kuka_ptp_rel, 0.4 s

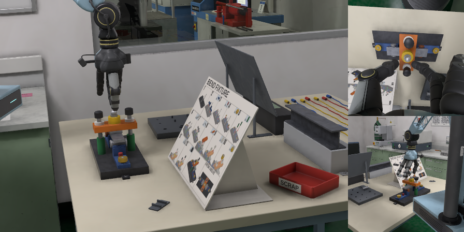R joints 21 17 24 121 -10 44 -101, 581 3 200, 0 -1 -100, -35 93 -1, 32, tips 0 -31 176, 30 120 161, 0 24 178, -30 123 159. Torso joints 474. Base. Camera 1009 -1709 642, -13 95 -27, 99 12 -4

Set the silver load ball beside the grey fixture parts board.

PTP_REL {A1 -0.44, A2 0.67, A3 -0.21, A4 0.58, A5 -0.56, A6 -1.19, A7 0.72}
GRIP(32.1)
SET_thumb({thumb_x 0.0, thumb_y -1.3, thumb_z 1.5})
SET_index({index_x 0.0, index_y 0.9, index_z 0.4})
SET_middle({middle_x 0.0, middle_y 6.3, middle_z 2.0})
SET_ring({ring_x 0.0, ring_y 2.4, ring_z -1.8})
